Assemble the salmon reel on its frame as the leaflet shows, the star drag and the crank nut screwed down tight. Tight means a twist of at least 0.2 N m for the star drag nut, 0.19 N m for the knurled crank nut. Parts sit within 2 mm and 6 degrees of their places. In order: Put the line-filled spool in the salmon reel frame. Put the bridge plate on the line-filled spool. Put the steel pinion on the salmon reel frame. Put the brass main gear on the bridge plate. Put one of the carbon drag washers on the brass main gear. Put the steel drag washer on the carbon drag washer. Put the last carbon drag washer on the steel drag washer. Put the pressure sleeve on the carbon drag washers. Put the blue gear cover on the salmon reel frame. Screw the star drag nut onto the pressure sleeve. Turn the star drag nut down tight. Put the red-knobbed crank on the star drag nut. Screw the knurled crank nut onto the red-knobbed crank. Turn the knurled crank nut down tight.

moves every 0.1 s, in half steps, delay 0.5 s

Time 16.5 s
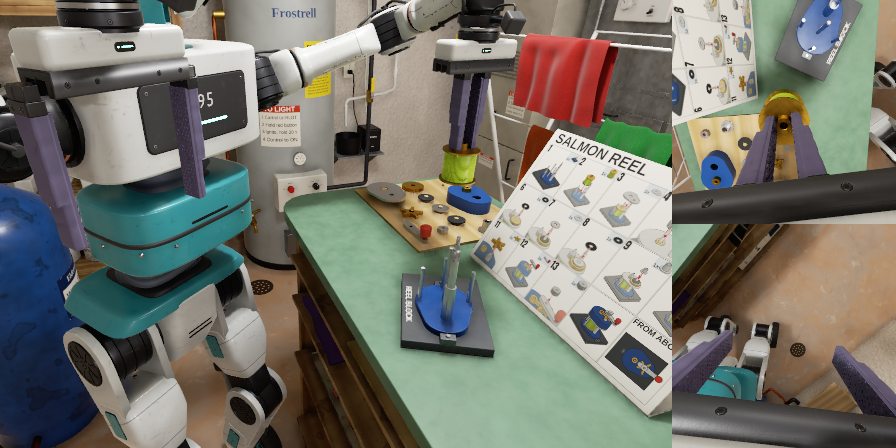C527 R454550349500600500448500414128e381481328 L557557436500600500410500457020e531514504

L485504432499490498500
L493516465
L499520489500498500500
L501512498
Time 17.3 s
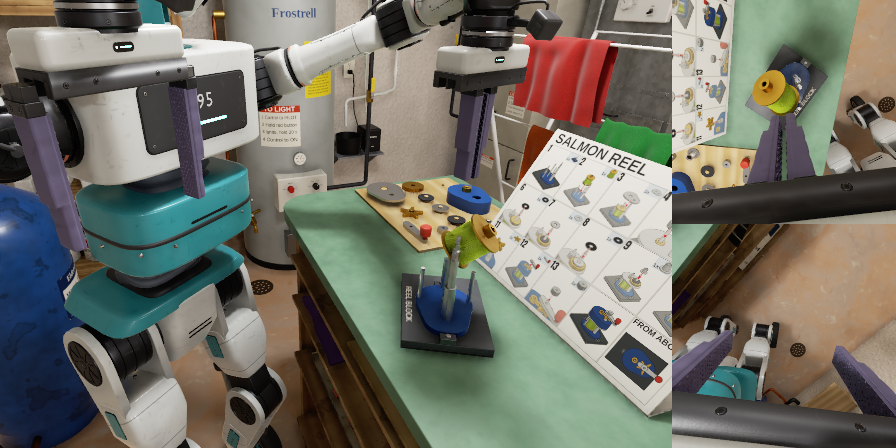C527 R453550349501600500448501414128e381481328 L550558400501600500419501442006e531508470

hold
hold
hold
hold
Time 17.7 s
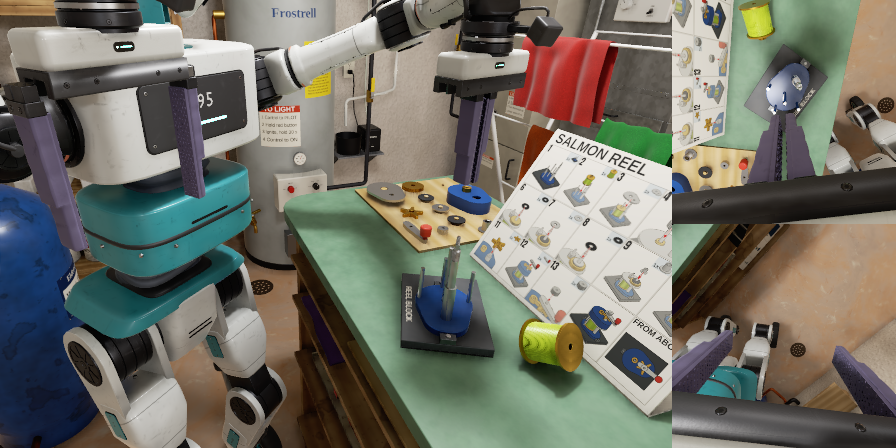C527 R454550349501600500448501414128e381481328 L549558400500600500419501442006e532509470

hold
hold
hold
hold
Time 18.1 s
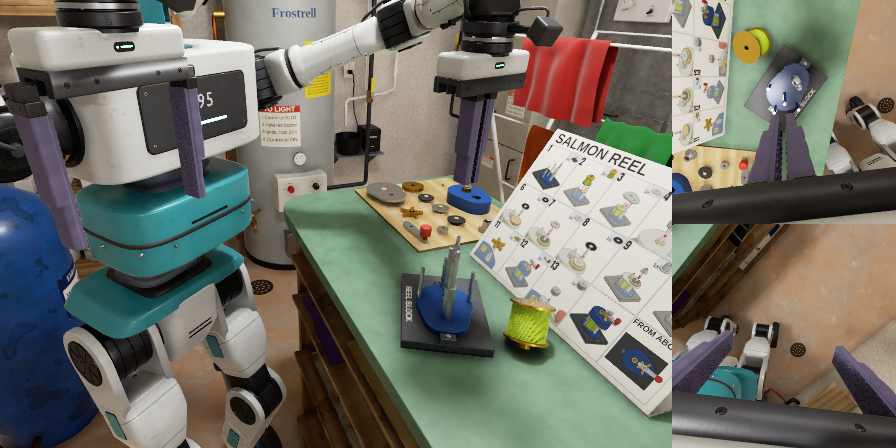C527 R454550349501600500448501414128e381481328 L549558399500600500419501442006e532509470

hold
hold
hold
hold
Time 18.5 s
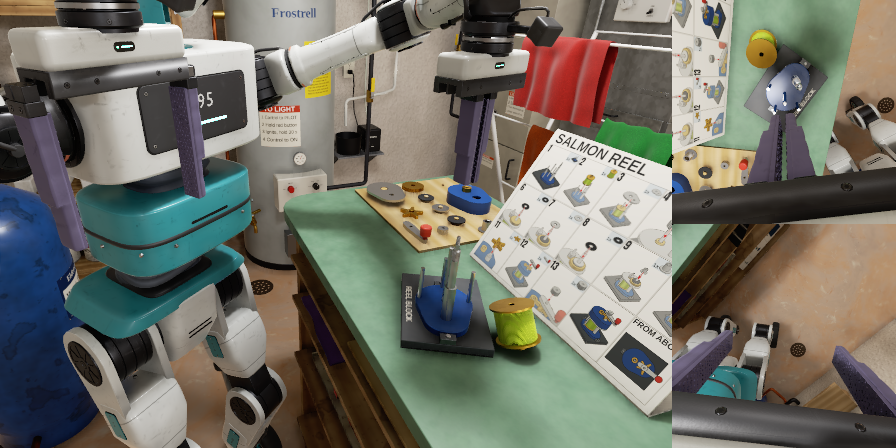C527 R454550349501600500448501414128e381481328 L550558400500600500419501442006e532509470

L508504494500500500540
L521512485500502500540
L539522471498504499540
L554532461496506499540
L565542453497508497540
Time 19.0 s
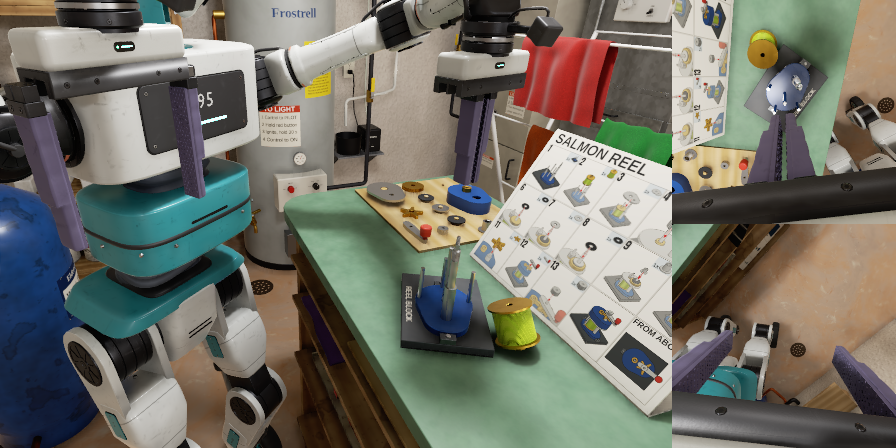C527 R454550349501600500448501414128e381481328 L550558400500600500419501442006e532509470

L567552452497508497540
L557564459497506497500
L541574472497504497500
L523578484
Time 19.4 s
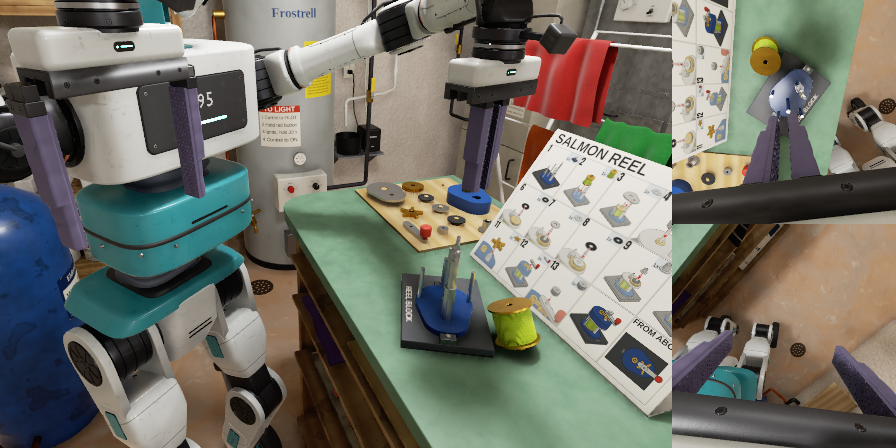C527 R454550349501600500448501414128e381481328 L554561396500600500418500443023e532511466

L510576492
L503574497
L502568499
L500552500
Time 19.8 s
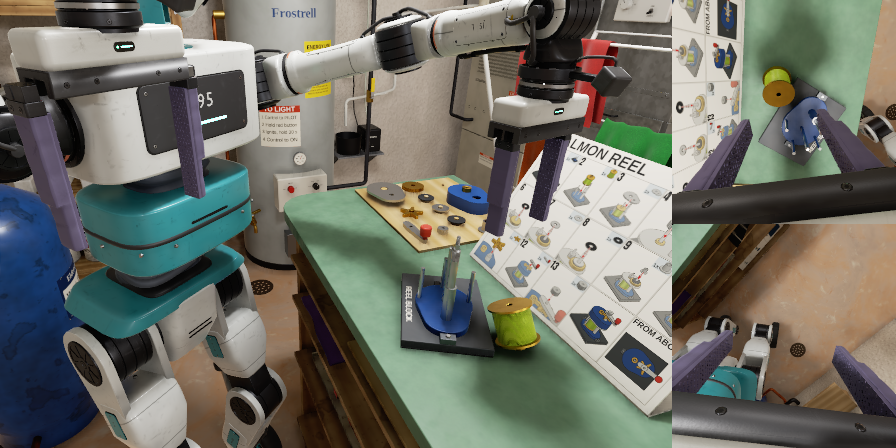C527 R454550349501600500448500414128e381481328 L567572387501600498415499447084e530518452

L500534500
L500516500
hold
hold
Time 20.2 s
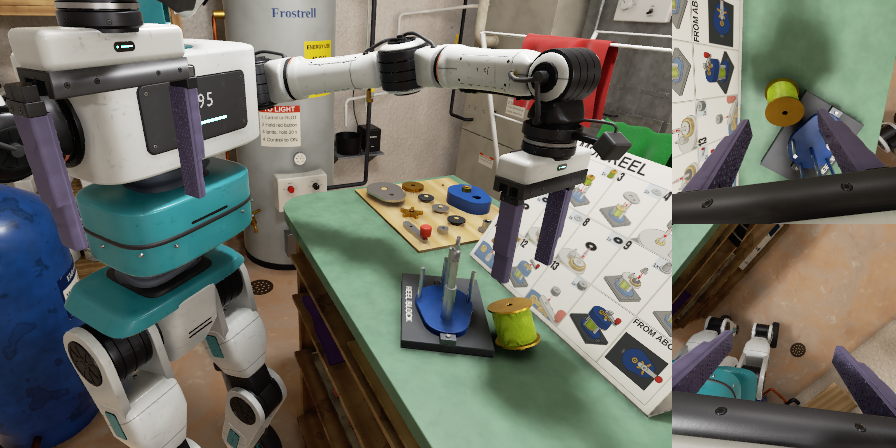C527 R454550349501600500448501414128e381481328 L571589385502600497415500448084e531526451

hold
L501510498
L501522496
L501532496500498500500
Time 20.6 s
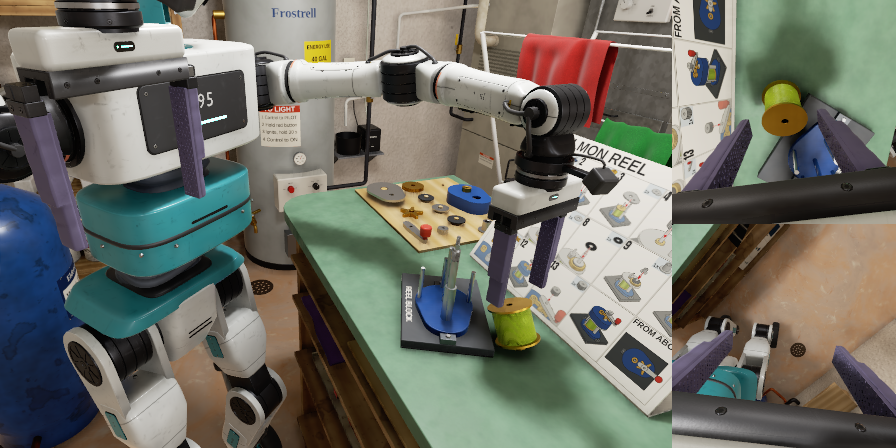C527 R454550349501600500448501414128e381481328 L571597385502600497415500448084e532530452

L503538497500496500500
L503540497500496500500
L503540497499496498500
L503540497499496498500
L503538497500496500500
